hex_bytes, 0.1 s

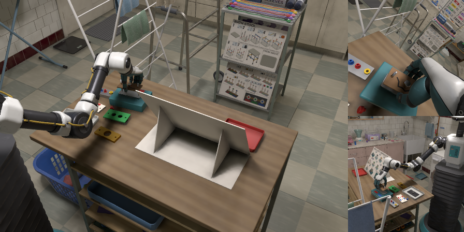R -210 900 1265, -8 100 3, 35 0 94, 46, tips 15 17 124, 21 78 125, 4 78 125, -12 79 121, -27 75 109. Base. Camera 993, 0 65 76, 100 1 0

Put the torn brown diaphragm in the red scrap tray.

809800772800800800ACE800800800800800800800800800800800800800800800800800800
